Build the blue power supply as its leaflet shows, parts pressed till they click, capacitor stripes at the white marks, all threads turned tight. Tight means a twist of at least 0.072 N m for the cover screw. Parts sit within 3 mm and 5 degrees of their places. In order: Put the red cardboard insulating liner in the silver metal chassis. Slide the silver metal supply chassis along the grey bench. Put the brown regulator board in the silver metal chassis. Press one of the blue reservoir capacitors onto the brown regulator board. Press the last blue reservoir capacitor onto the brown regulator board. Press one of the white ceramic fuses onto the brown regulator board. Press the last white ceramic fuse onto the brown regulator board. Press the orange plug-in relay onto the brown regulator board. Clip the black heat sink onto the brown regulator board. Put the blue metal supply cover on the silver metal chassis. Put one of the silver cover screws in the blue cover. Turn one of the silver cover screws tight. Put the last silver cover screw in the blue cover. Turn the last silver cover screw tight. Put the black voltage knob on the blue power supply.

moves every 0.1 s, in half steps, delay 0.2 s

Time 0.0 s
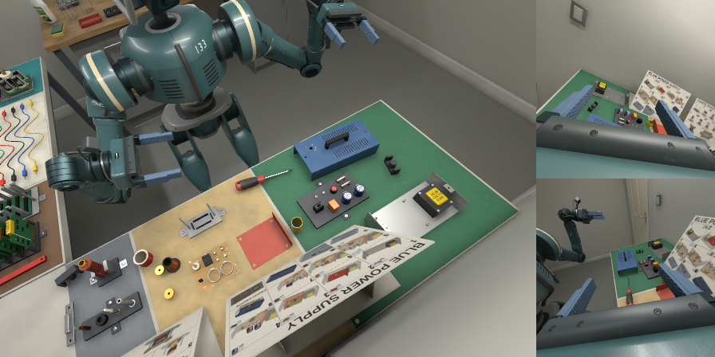C559 R436612339591523534536497407110e361665347 L551601409540523411415474455110e528660479

hold
R500494500 L500494500
R500480500e500482500 L500480500e502480500
R500464500e500464500 L500464500e500464500
R500452500e500452498 L500452500e502452500
R500448500e502450494 L500448500e506448502
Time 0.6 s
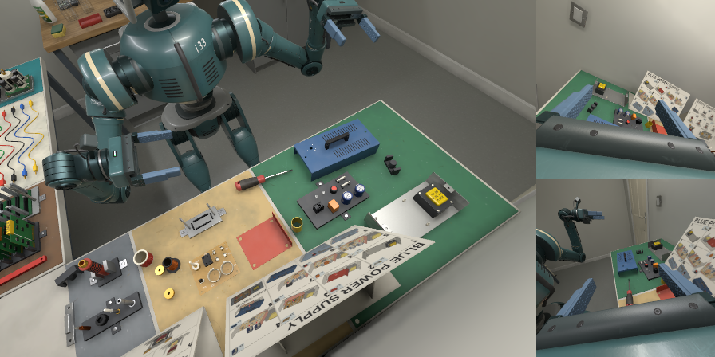C559 R436609339591523534536497407110e361663347 L552598409540523411415474455110e528659479

R500452500e500454496 L500452500e504452500
R500464500e498462504 L500464500e494464498
R500482500e498478510 L500482500e488482498
hold
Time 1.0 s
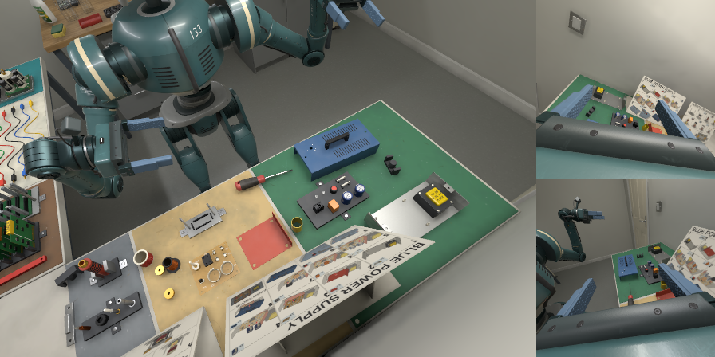C559 R436599339591523534536497407110e362653346 L552588409540523411415474455110e529648479

hold
hold
hold
hold
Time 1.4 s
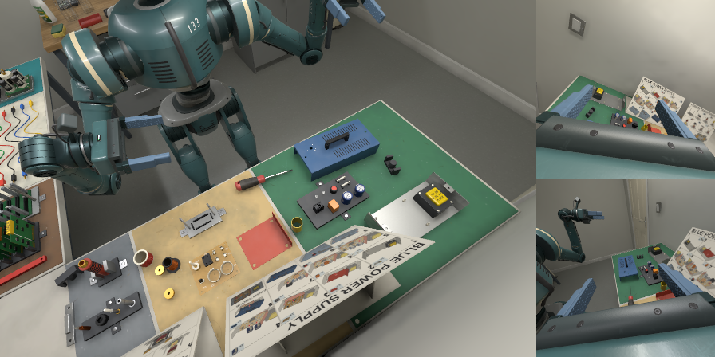C559 R436598339591523534536497407110e361650347 L552587409540523411415474455110e528646479

hold
L500502494500500502500
L502506488500502506500
L504512482500504510500e500506484
L506516474500506514500e502508474
L506520464500506516500e502508472
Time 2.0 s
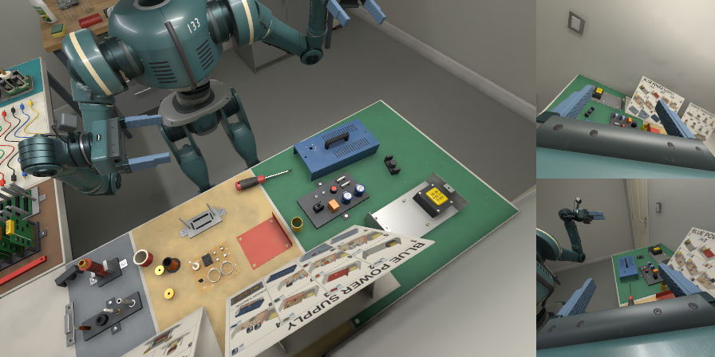C559 R436598339591523534536497407110e361650347 L551587408540523411415473455110e528646479

L506524456500508518500e502508470
L502530448500508522500e500510464
L498534438502510524500e502508460
L494536430504512524500e502506456
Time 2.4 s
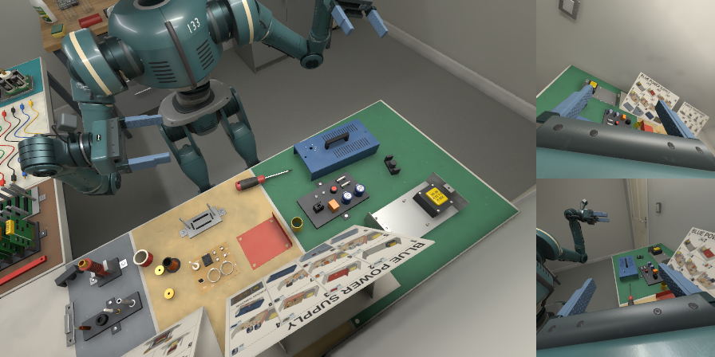C559 R436598339591523534536497407110e361650347 L553591402533527410416464458110e528647473

L488538422506514524500e502504450
L480542414508514526500e502504444
L470544406510514526500e502502440
L460546400512516524500e500498436
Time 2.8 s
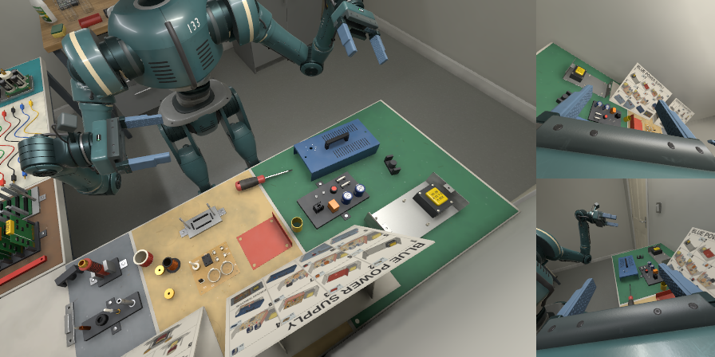C559 R436598339591523534536497407110e361650347 L551599386519535408421449465110e529649464

L450546396516516520500e498494434
L440548396518516518500
L428548396520516516500
L422548400522516512500
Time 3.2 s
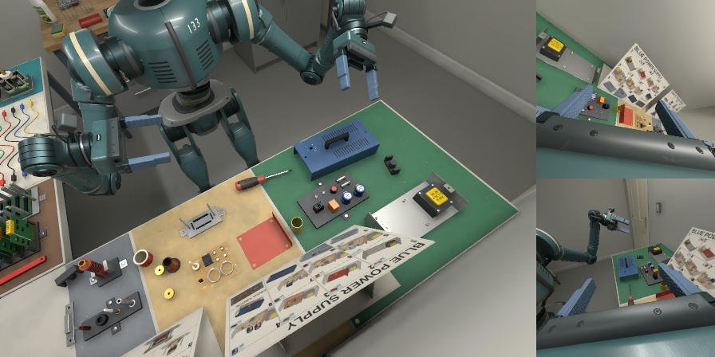C559 R437598339591523534536497407110e361650347 L543609366502545411427439468110e529648451

L416548404524516506500e496478430
L412550410526514502500e498472434
L412550420526512498500e494470434
L414548428524512492500e490468436
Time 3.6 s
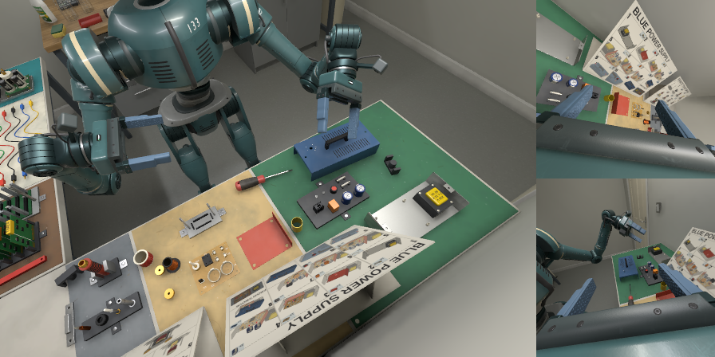C559 R437598339591523534536497407110e361650347 L527619345487558420429438466110e528645436

L418550436524510488500e490466438
L426548446524506484500e490464444
L434548454522504482500e488462446
L444546462520504478500e488460452
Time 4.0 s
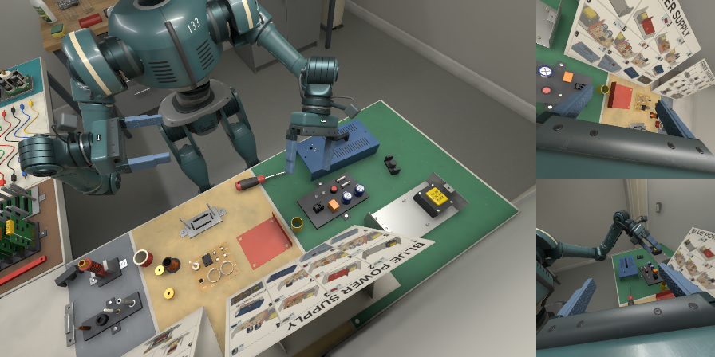C559 R436598339591523534536497407110e361650347 L509630329484573433423449462110e526638422

L456544468518502476500e488462456
L468538474516500476500e488462460
L476534478514500476500e488464464
L486528482510498476500e490466470
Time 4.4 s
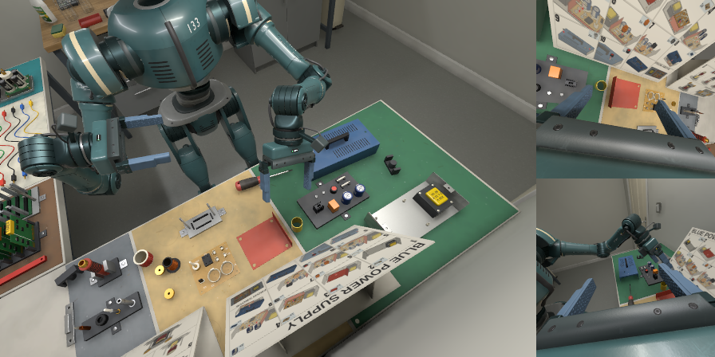C559 R436598339591523534536497407110e361650347 L498639321493583444416465458110e524630412

L492524486508498478500e490470474
L498520488506498480500e490474478
L500516490506498482500e490478480
L502512492504498484500e492480484
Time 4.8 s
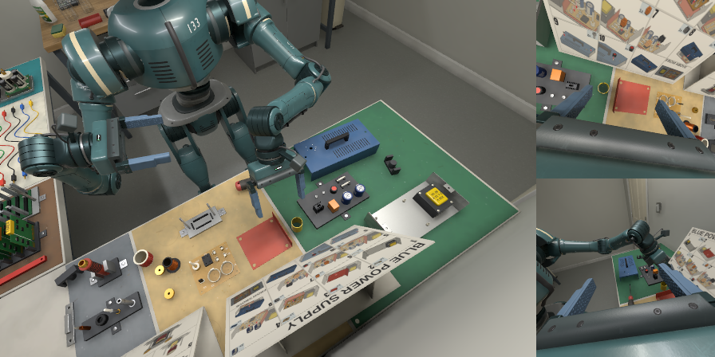C559 R436598339591523534536497407110e361650347 L494646317511587452412486455110e521623405

L504508494502498488500e494484488
L502504496502498492500e496488492
L502502498
L502500498500500498500
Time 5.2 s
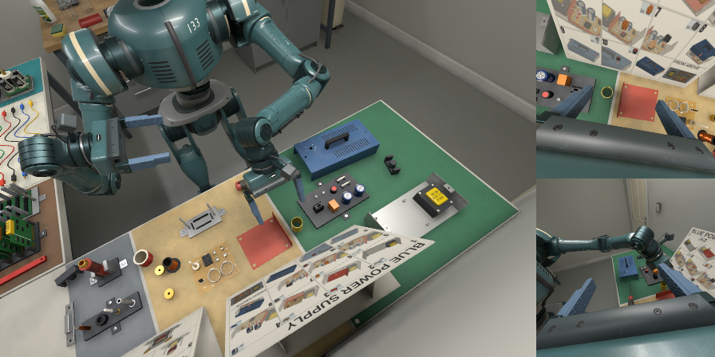C559 R436598339591523534536497407110e361650347 L494649315521587455412497453110e520619402

hold
L500500500
hold
R496504494500504502500 L498506502502500502460
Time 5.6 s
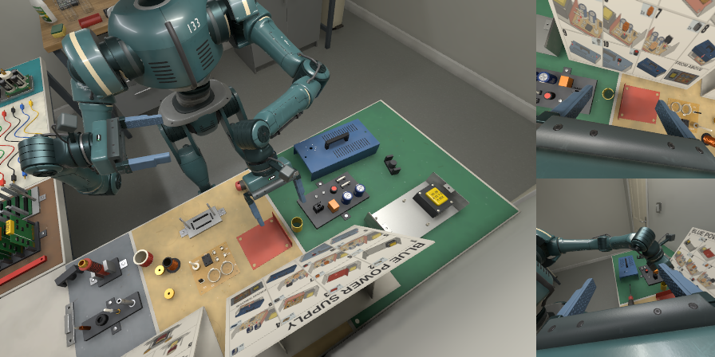C559 R436598339591523534536497407110e361650347 L494649314524587456412500453110e519618401

R476522476502520512500 L496524504514500508460
R456540456502536520500 L496546506522500512460
R444548444502544526500 L496572502516500510460
R444548444502544526500 L498588500506500504460
R444548446504544526500e444494522 L502586500500500500460
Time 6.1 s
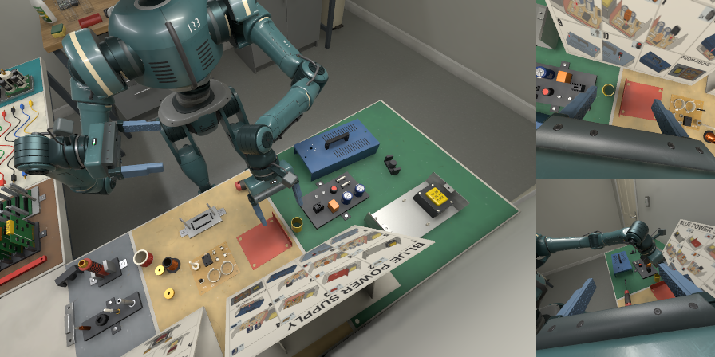C559 R432602335593530522523500403110e355650349 L494654315520591463412500453091e518619400

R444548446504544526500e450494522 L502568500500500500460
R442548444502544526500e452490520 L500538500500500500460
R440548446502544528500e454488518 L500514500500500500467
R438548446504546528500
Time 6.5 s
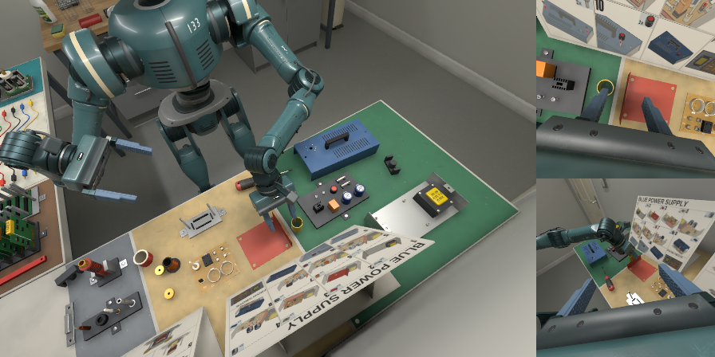C559 R422611324589545497495504400110e342649354 L494669315518592466412500453060e516626402

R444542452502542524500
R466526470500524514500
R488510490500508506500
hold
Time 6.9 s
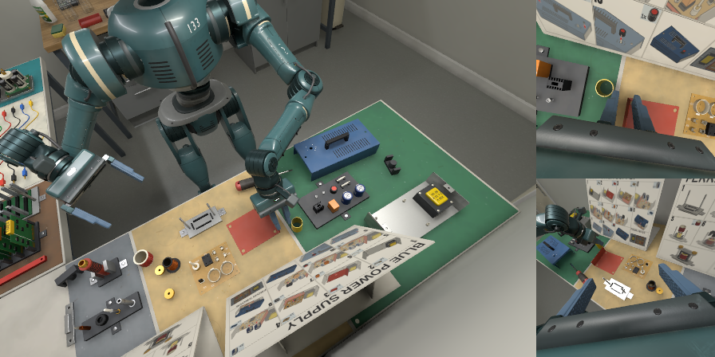C559 R408622312572563469460501408110e333647357 L494672315518592466412500453022e516626402

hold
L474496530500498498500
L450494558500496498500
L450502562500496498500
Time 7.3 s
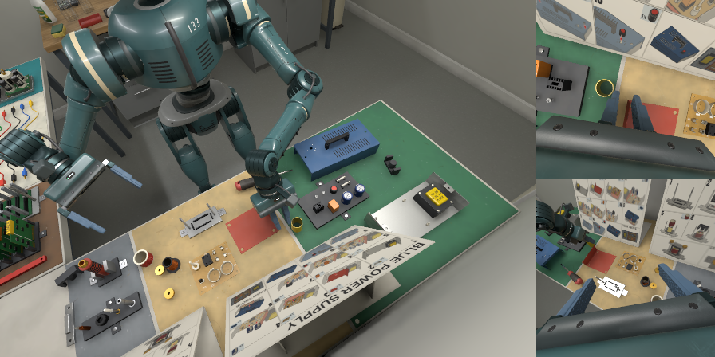C559 R406623311569564467457500410110e332646358 L494672315518592466412500453022e516626402

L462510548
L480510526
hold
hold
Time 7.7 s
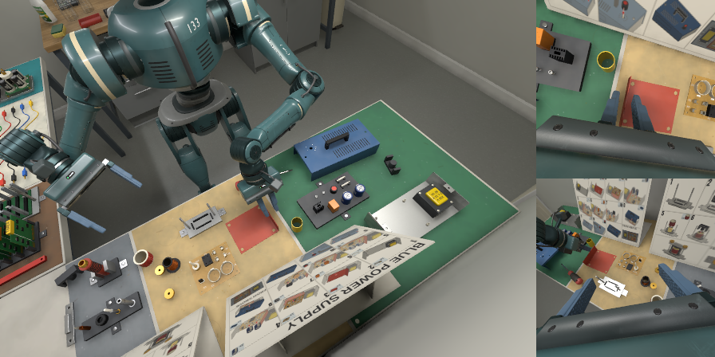C559 R406623311569564467457500410110e332646358 L484672326520592466413501451022e518630405

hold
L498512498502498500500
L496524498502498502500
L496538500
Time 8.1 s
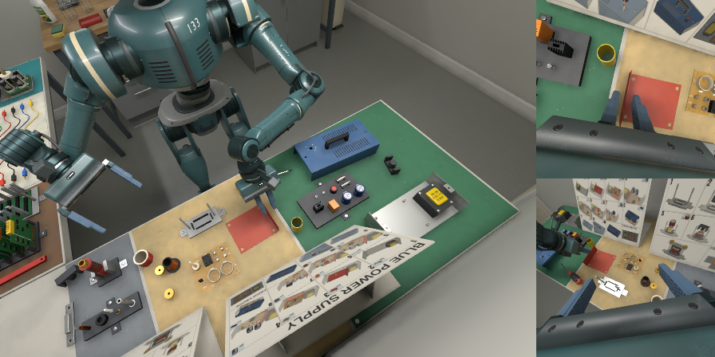C559 R406623311569564467457500410110e332646358 L484673327520592466413501451022e518630406

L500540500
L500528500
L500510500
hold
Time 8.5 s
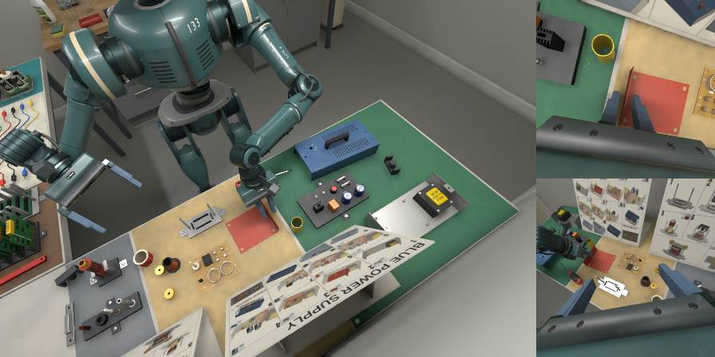C559 R406623311569564467457500410110e332646358 L483680327519592467413500450022e516633406

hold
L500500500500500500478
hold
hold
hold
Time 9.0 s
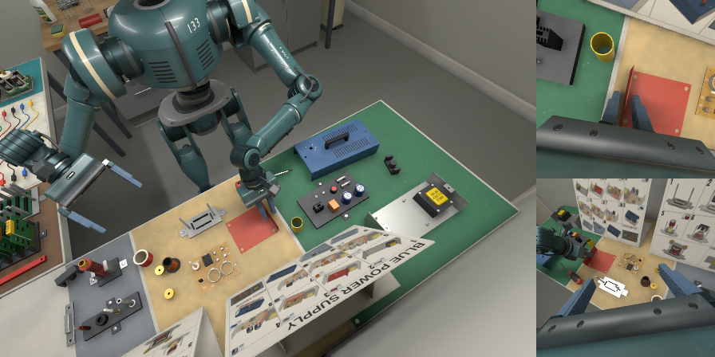C559 R406623311569564467457500410110e332646358 L483681327519592467413500450016e516633407

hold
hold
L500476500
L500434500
